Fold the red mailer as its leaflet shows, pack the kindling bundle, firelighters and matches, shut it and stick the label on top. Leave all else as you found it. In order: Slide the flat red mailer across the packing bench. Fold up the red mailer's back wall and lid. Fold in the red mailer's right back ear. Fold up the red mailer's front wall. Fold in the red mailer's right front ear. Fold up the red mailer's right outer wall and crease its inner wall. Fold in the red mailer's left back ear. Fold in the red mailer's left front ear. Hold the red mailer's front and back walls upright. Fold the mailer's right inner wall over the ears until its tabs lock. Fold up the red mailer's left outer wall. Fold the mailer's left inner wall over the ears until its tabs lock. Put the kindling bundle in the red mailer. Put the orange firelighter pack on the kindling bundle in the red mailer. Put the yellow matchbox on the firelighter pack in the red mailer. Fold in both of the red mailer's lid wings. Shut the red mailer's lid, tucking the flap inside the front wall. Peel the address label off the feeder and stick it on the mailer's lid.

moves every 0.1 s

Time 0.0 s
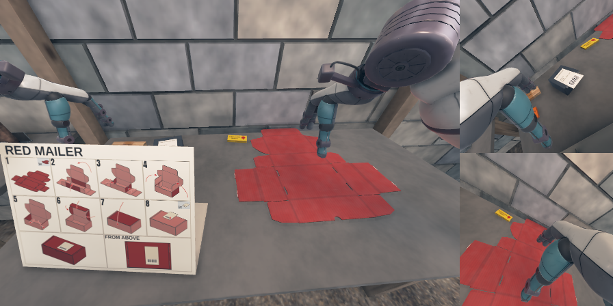C539 R561559344500600500508500600119t521486652i530630654m506630655e654549269 L398559344500600500492500400119t522514652i530370654m506370654e337570246

hold
R500498500 L500498500
R500494500e497504503 L500494500e497488496
R500488499e494503504 L500488500e496479493
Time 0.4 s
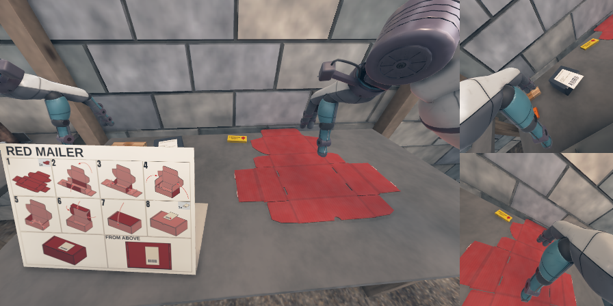C539 R561558345500600500508500600119t521486652i530630654m506630655e653551269 L398558345500600500492500400119t522514652i530370654m506370654e337570246

R500483499e494498503 L500482499e496473493
R500478499e494493503 L500478499e497472494
R500475500e493490504 L500474500501500500500e497470496
R500474501e493488504 L500474500e498471497
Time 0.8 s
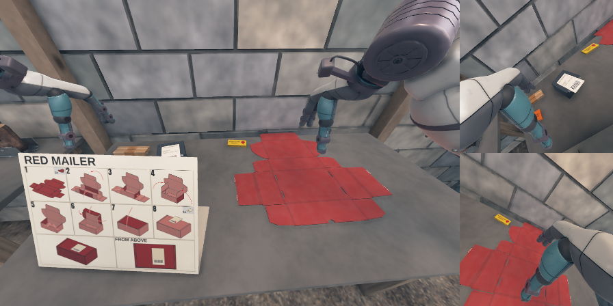C539 R561557347500600501508499600119t521486652i530630654m506630655e650557273 L398557347500600500492500400119t522514652i530370654m506370654e336566246

R500476500e494487503 L500476500e499474498
R499478500501500500500e495486501 L500478500e499476498
R500480500e497486500 L500480500e500478498
R500482500e497486500 L500482500e500480498
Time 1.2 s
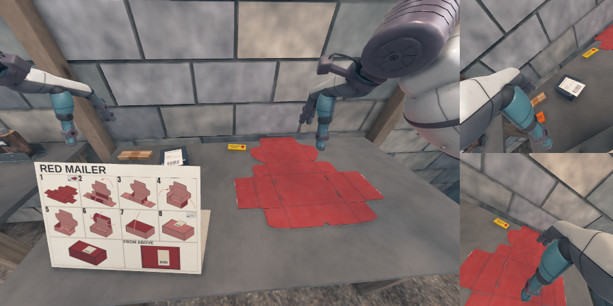C539 R561556349500600501508499600119t521486652i530630654m506630655e648560276 L399556349500600500492500400119t522514652i530370654m506370654e335564247

R500480500e496485501 L500480500e500480499
R500480500e496485501 L500479500e500480500
R500480500e496486501 L500480500e500481500
R500481500e496486501 L500482500e500482499
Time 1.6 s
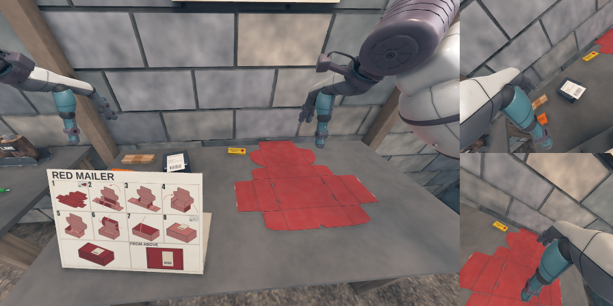C539 R561556351500600501508499600119t521486652i530630654m506630655e647562278 L399556351500600500492500400119t522514652i530370654m506370654e336564249

R500481500e496485500 L500481500e500482499
R500480500e496484500 L500480500e501480499
R500479500e496482499 L500479500e500478499
R500480500e497482499 L500479500e500478498
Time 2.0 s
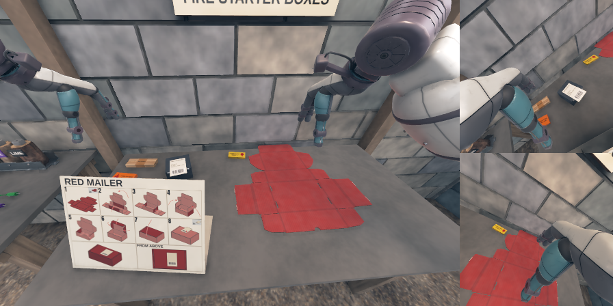C539 R561556353500600501508499600119t521486652i530630654m506630655e646564280 L399557353500600500492500400119t522514652i530370654m506370654e336565251

R500480500e497483499 L500480500e501480499
R500480500e496484499 L500480500e501480499
R500479500e495484499 L500479501e501480499
R500479500e495484498 L500479500e501479498
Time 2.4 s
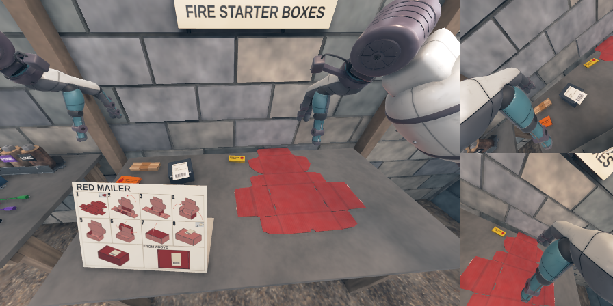C539 R562557356500600501508499600119t521486652i530630654m506630655e644567283 L399557357500600500492501400119t522514652i530370654m506370654e337566254

R500481500e495484497 L500481500e501478496
R500486500e496485495 L500486500e500478494
R500492501e496491495 L500491500e500483495
R500498501499500500500e495501499 L500498501499500500500e500492497
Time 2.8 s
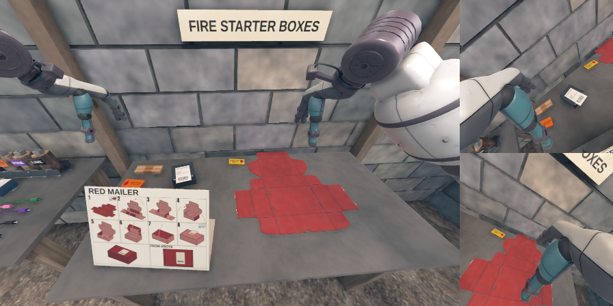C539 R562562360500600501508499600119t521486652i530630654m506630655e643571285 L399562360500600500492500400119t522514652i530370654m506370654e337567257

R500502501e496505501 Le500499500
L500501501
hold
hold
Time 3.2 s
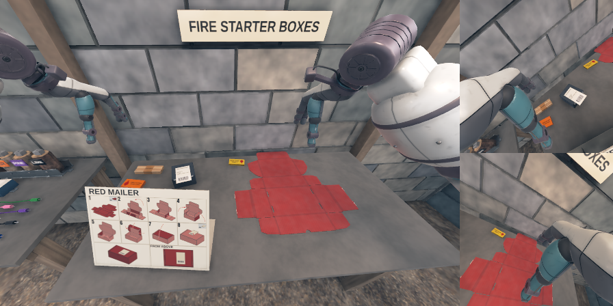C539 R562563360500600500508500600119t521486652i530630654m506630655e642573285 L399563361500600499492499400119t522514652i530370654m506370654e337566256

hold
hold
B499497500
B498495501
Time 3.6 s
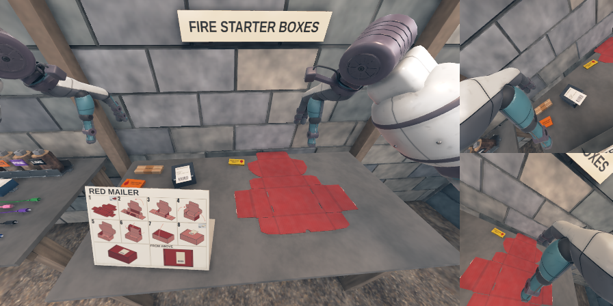C539 R562563360500600500508500600119t521486652i530630654m506630655e642572285 L399563360500600499492499400119t522514652i530370654m506370654e337566256

B496492502
B495489502
B494486502
B493484503
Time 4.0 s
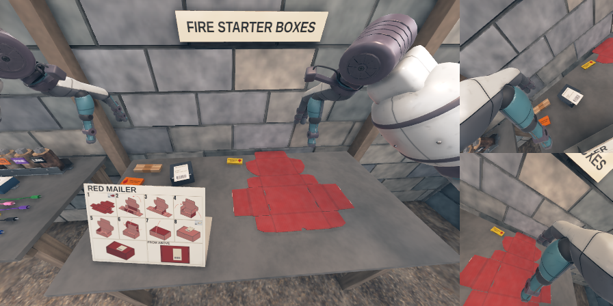C539 R562562361500600500508500600119t521486652i530630654m506630655e641572286 L399562361500600499492499400119t522514652i530370654m506370654e337566257

B492482503
B491480503
B490478504
B489475505
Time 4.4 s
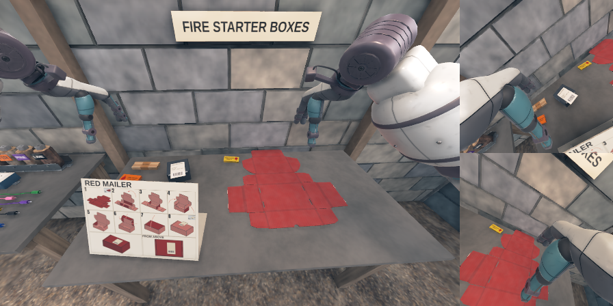C539 R562563360500600500508500600119t521486652i530630654m506630655e641572285 L399562360500600499492499400119t522514652i530370654m506370654e336566257

B488473505
B487471505
B486469505
B486467505
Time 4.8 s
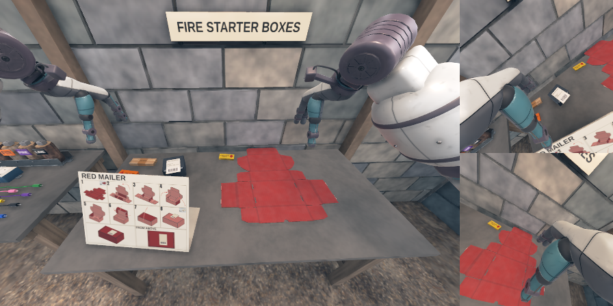C539 R562562360500600500508500600119t521486652i530630654m506630655e641572286 L399562361500600499492499400119t522514652i530370654m506370654e336566257

B485466506
B485465506
B484463506
B483462506
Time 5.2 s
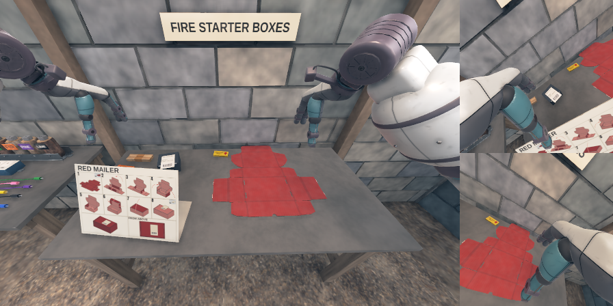C539 R562562360500600500508500600119t521486652i530630654m506630655e641572286 L399562361500600499492499400119t522514652i530370654m506370654e336566258

B483461507
B483461507
B482460507
B482459507
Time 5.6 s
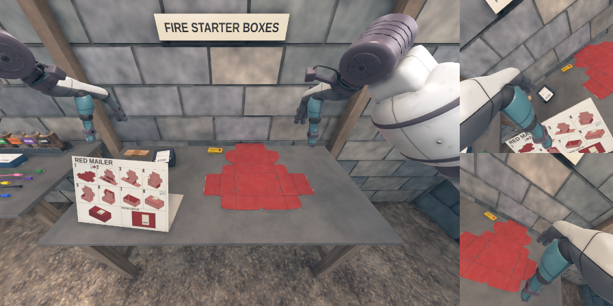C539 R562562360500600500508500600119t521486652i530630654m506630655e640572286 L399562361500600499492499400119t522514652i530370654m506370654e335566258

B482459507
B482459507
B482459507
B482459507
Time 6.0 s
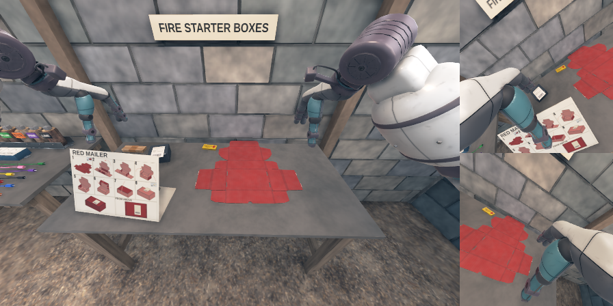C539 R562562361500600500508500600119t521486652i530630654m506630655e640572286 L399562361500600499492499400119t522514652i530370654m506370654e335566258

B483460507
B483461507
B483461507
B483462507
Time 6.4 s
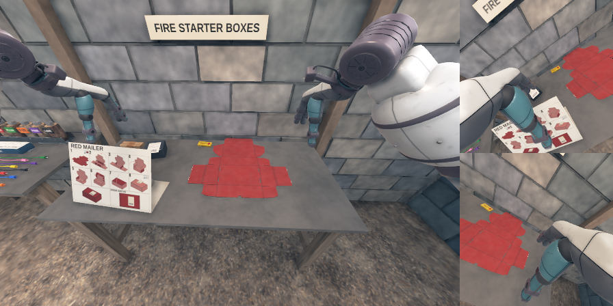C539 R562562360500600500508500600119t521486652i530630654m506630655e640572286 L399562361500600499492499400119t522514652i530370654m506370654e335566258

B484463506
B484465506
B485466506
B486467506
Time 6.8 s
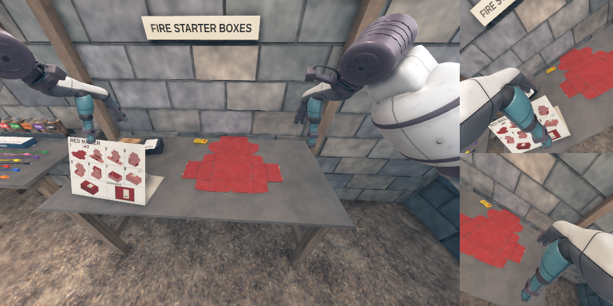C539 R562562361500600500508500600119t521486652i530630654m506630655e640572286 L399562361500600499492499400119t522514652i530370654m506370654e336566258

B487469505
B487471505
B488473505
B489475504
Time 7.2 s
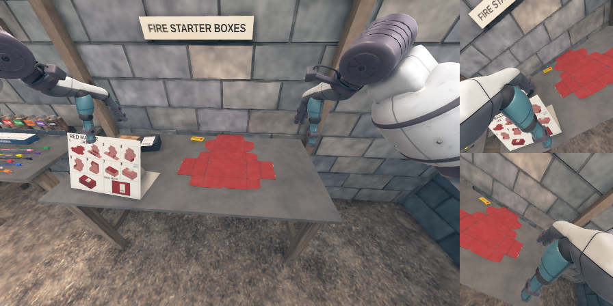C539 R562562361500600500508500600119t521486652i530630654m506630655e641572286 L399562361500600499492499400119t522514652i530370654m506370654e336566257

B490477504
B491480503
B492482503
B493484503
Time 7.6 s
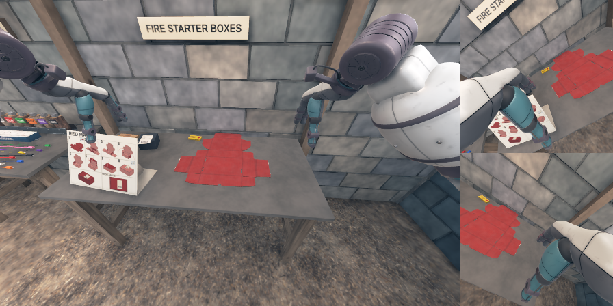C539 R562562361500600500508500600119t521486652i530630654m506630655e641572286 L399562361500600499492499400119t522514652i530370654m506370654e336566257

B494487503
B495490502
B496492501
B497494501
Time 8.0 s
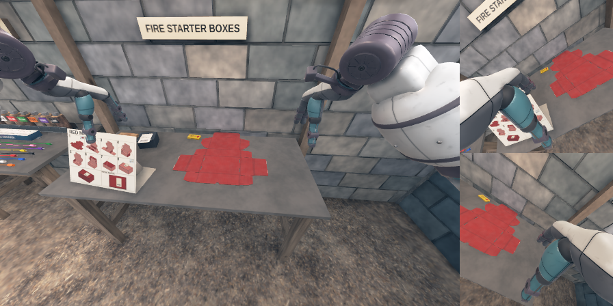C539 R562562361500600500508500600119t521486652i530630654m506630655e642572285 L399562361500600499492500400119t522514652i530370654m506370654e337566257

hold
hold
hold
hold
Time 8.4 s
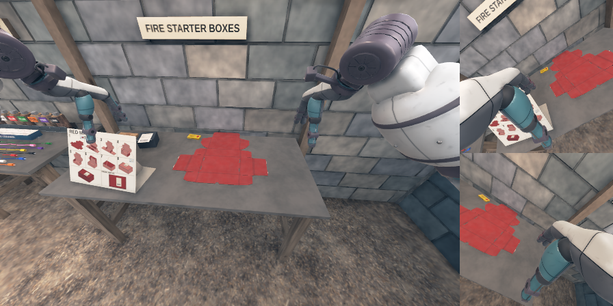C539 R562562360500600500508500600119t521486652i530630654m506630655e642572285 L399562361500600499492499400119t522514652i530370654m506370654e337566256

hold
hold
hold
Lt508495502i500496499m500499500
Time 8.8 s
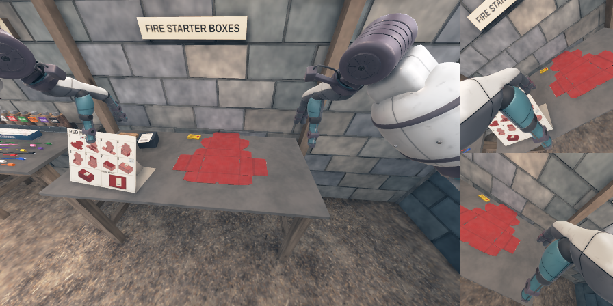C539 R562562361500600500508500600119t521486652i530630654m506630655e642572285 L399562361500600499492499400119t522514652i530370654m506370654e337566256

Lt545468501i502489495m500489498
Lt572431484i504470483m500472494
Lt564400459i506461473m500451479
Lt516392442i506463472m501455475
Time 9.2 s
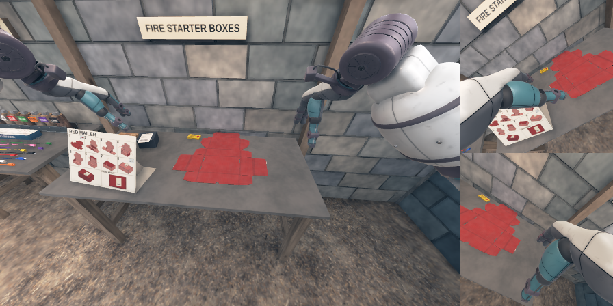C539 R562562360500600500508500600119t521486652i530630654m506630655e642572285 L399562361500600499492499400078t600434629i534340637m506330643e337566256

Lt481420453m501477485
Lt472457473i502491490m500490490
Lt486488493i501498498m500494494
Lt492496500i500499499
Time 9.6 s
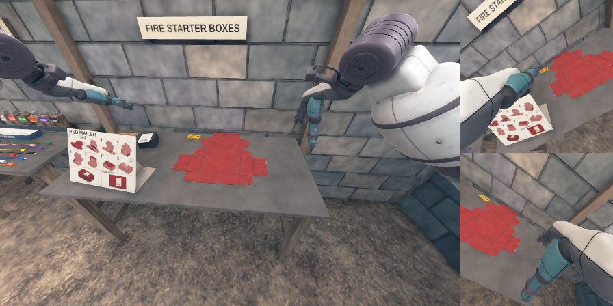C539 R562562360500600500508500600119t521486652i530630654m506630655e642572285 L399562361500600499492499400032t575374592i537328626m506313628e337566256

Rt509505502i500504498m500501500 Li501494493
Rt546532501i502518492m500511498
Rt572569484i504529484m500528494 Lt499499499
Rt564600459i506536476m500542485 Li500499499
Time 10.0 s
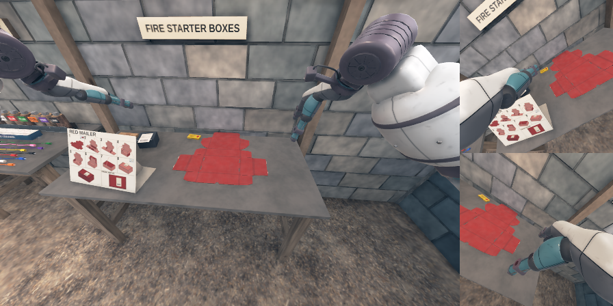C539 R562562360500600500508500600110t566514653i532646646m506642653e642572285 L399562361500600499492499400035t572373593i538324622m506310625e337566256

Rt516608442i506530475m501545475
Rt480580453i504521480m501531478 Li500500499
Li500499498
Rt485513493m500505494 Li500499499
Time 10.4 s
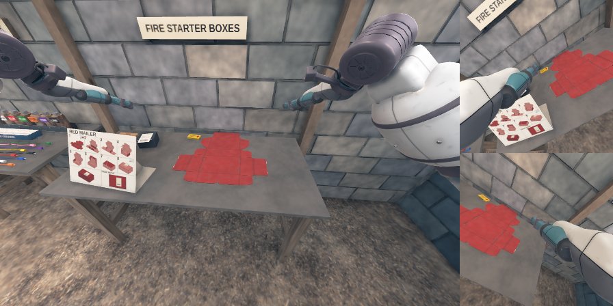C539 R562562361500600500508500600036t580624593i537674624m506688628e642572285 L399562361500600499492499400033t573372592i537326624m506310625e337566256

Rt492504498i501504495m500502498 Li500500499
R497510505499498500500t499501500e503497497 L503510506499502500500
R493525513498494500500t497501500e505496495 L508525515498505501500i500498497
R490539521497491499500i500503496e501506497 L513540524497508501500
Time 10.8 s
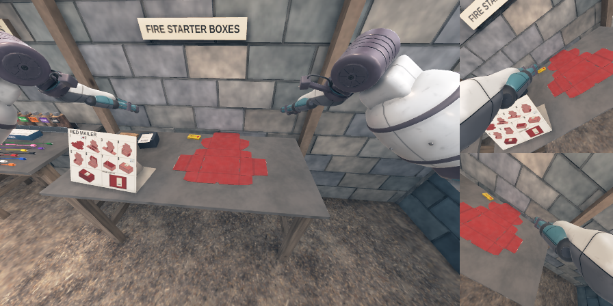C539 R560569364501600498503502600035t574627592i538675623m506690626e643572285 L402569365499600497487497401034t573372592i537325622m506310625e339569259

R488548526497490499500e495517500 L516548530497510501500i500497497
R486552528497489500500 L516551533497511502500
R486553527497489500500 L516552532497511502500
R486552525497488500500 L516551531497511502500
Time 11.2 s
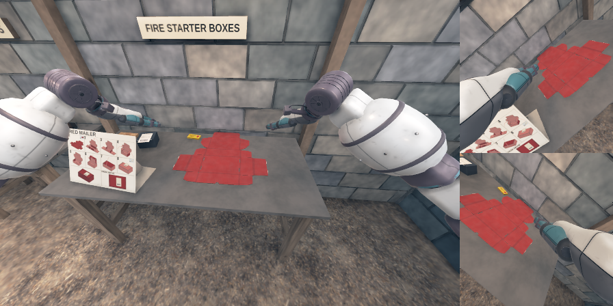C539 R554591375503600493487508599034t573628592i537674624m506690626e639579285 L408591378496600492471491405035t573372592i537323620m506310625e346581268

R486552525497488500500e482527506 L516551530497511501500
R486553527497489500500 L517551531498511501500
R486553527497489500500 L517552531498511501500
R486552527497488500500 L516552531498511502500
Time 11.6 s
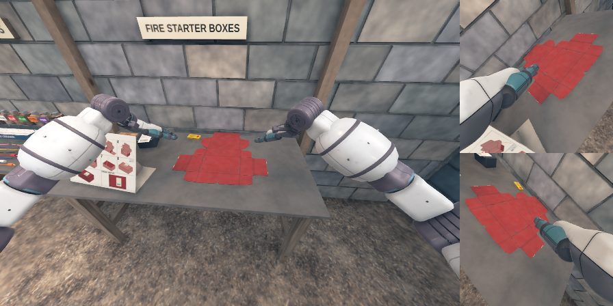C539 R549613385505599487470514594034t573628592i537674624m506690626e631589289 L415612391493599488456486411035t573372592i537323620m506310625e357591278

R486553526497488500500 L516551531497511502500
R486552526498489499500 L516550531497511502500
R486551525498489499500 L516550530498510501500
R488549522498491500500 L514549526499509501500
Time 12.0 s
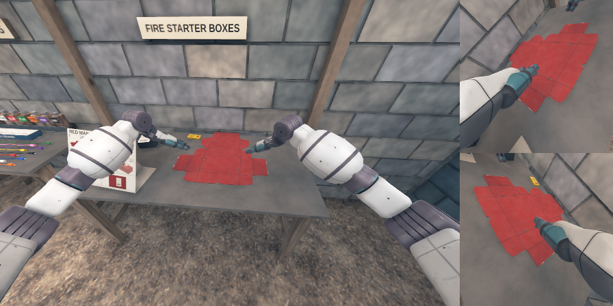C539 R543634396509598483455519587034t573628592i537674624m506690626e621596294 L422634404489598484443481420035t573372592i537323620m506310625e370599289

R490547518498492500500e481511508 L511547522499508501500
R493541512 L507541514499505501500
R497535505501498500500 L503536507
R499525500501499500500 L501525501501501500500
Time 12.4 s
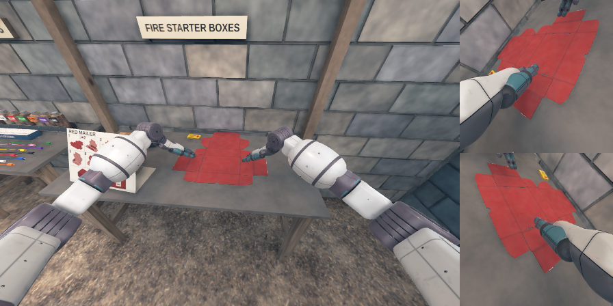C539 R541651400511598482450521584034t573628592i537674624m506690626e614600296 L424651409487598483439479424035t573372592i537323620m506310625e378604294

R500511500 L500511499
hold
hold
hold
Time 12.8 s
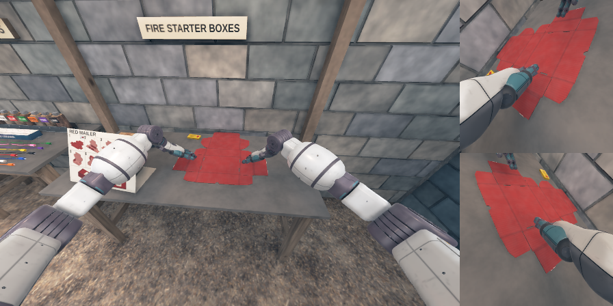C539 R541652400511598482450521584034t573628592i537674624m506690626e613602295 L424652409487598484438479424035t573372592i537323620m506310625e379605293

R500500500
hold
R500506500 L500506500
R500516501 L500515501
R500525501 L501525501
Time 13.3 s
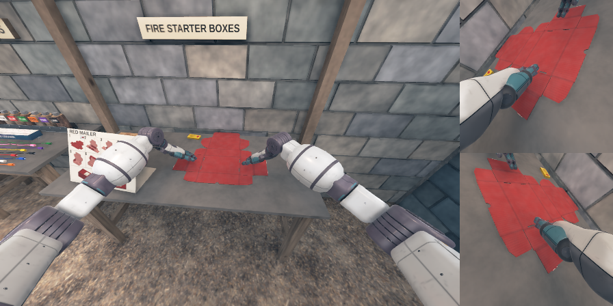C539 R541657400511598482450521584034t573628592i537674624m506690626e613603295 L424657409487598484438480424035t573372592i537323620m506310625e379606293

R500529502 L500529502
R501527502 L499527501
R500522499 L499522499
R502518496m500499500 L499517497m500501501
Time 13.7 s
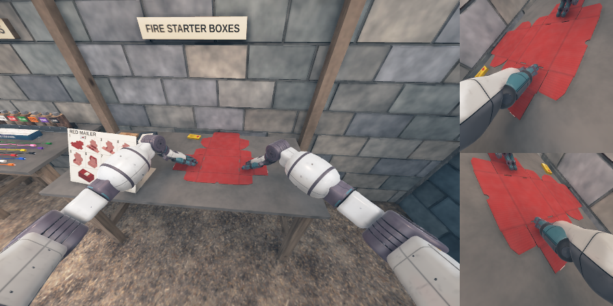C539 R541666401510598484450518585035t573628592i537674624m506693622e611607294 L424666410488598485438481424036t573372592i537323620m506308622e381610293

R503521494m500499501 L500520495499500501500
R505519488m501496505e506503493 L504518489m501504505
R509516477i501502497m501493509e515501488 L509515478i500500499m502505506
R513512467 L512511469i501500500e488503486
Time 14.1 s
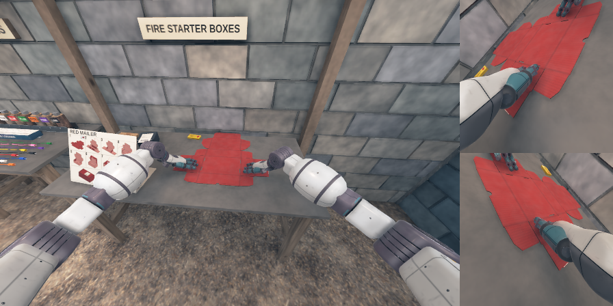C539 R543669395508599488450514586040t573628592i536679618m505697615e617609288 L426669404491599489439486422040t573372592i536320617m502303615e379613286

R515511462i502499500m502490513 L514509464i502502502e487501486
R516510462i502496503m503489515 L514508463i502503504m506510513
R515509463i502499500m503487516 L514508464m507511514
R514510463i502496503m503487516 L514508464i502503504m508512515
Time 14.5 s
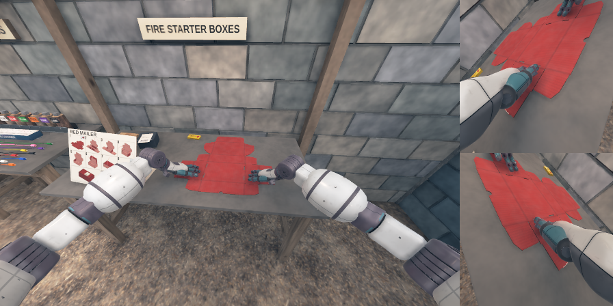C539 R549669381507599489450513586039t573628592i537678619m506696618e628610277 L432669390490599489439486422039t573372592i537321618m503303616e371614277

R514510463i502499498m503485517 L514508464i502504504m508513516
R515510462i502500497m503484517 L514509463m509513516
R515510462i501501496m502483518 L515509463i501503503m508514516
R515510463i501502495m502485517 L514509463m508515517
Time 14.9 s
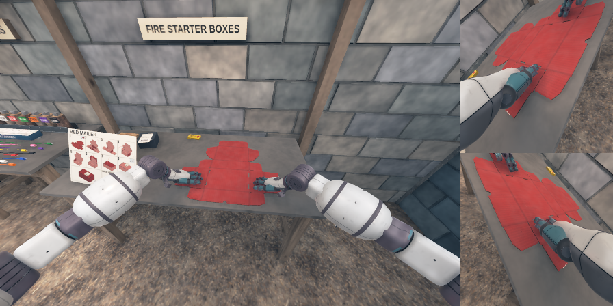C539 R555669366508599490450513586038t573628592i539678617m506695619e638609265 L438669375491599490439487422037t573372592i538323620m505305619e366615268

R515510463i499500501m502482519 L514510463m508516518
R515510463i499500502m503481520 L514510463m508517518
R515510462i499501502m503480521e516489484 L514510462m509518519
R515510462491500497500i499499503m503479521 L514510462492503505500m509519520
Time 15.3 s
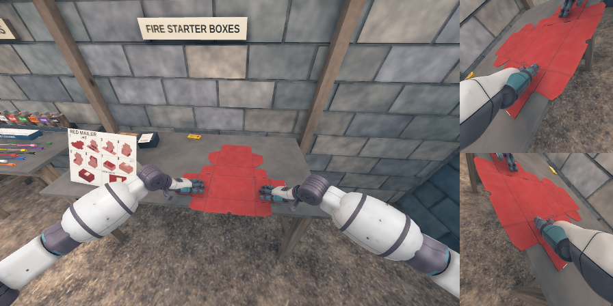C539 R561668352508599490450512586039t573628592i538680617m506694620e647605253 L444668361491599491439487422036t573372592i539324621m505307621e361615259

R516510462m503478522 L514511462i499500500m509520520
R515511463m503481520 L513511463m508521520
R515511465m503481520 L512511465
R513511470m503480520 L511511469i499499499m508521520
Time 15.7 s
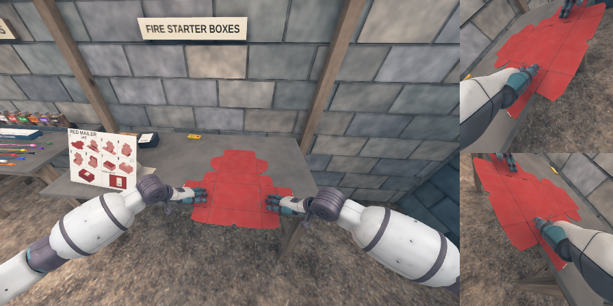C539 R566668340507599490450512586038t573628592i538678619m507694620e655600242 L449668349491599492439488422035t573372592i538324621m506309624e358614253

R510511476m502478522 L508512476491503505500i500498498m508520519
R506511484 L504512484m508520519
R504511492m502477522 L502512491
R503511496m502477523
